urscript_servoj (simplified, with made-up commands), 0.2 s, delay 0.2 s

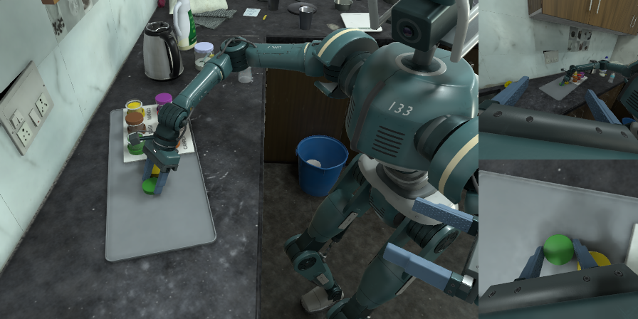R joints 78 52 -89 87 -108 56 25, 595 -283 881, 44 11 -89, 25 -97 0, 56. L joints 19 48 42 118 -57 86 -30, 346 316 1240, 47 -88 -7, -88 -45 -16, 110. Torso joints 385. Base. Camera 682 512 1652, -30 -68 -67, -91 42 -1
right: servoj([1.3560, 0.9106, -1.5545, 1.5195, -1.8915, 0.9810, 0.4357])
right: rq_move(126)
left: servoj([0.3354, 0.8454, 0.7330, 2.0588, -0.9942, 1.4985, -0.5213])
left: rq_move(0)
set_torso([0.385])
set_base([0.000, 0.000, 0.0000])

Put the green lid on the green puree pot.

right: servoj([1.3875, 0.9288, -1.5401, 1.5438, -1.9001, 1.0352, 0.5045])
right: rq_move(130)
set_base([0.000, 0.000, -0.0001])
